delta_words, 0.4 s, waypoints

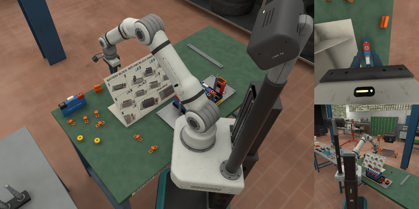R -258 953 1046, 0 100 -1, -63 0 78, 32. Base. Camera 1117, -1 76 65, 100 1 0

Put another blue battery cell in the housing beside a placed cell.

R right 47 down 17 away 37 ccw 1 B500500500
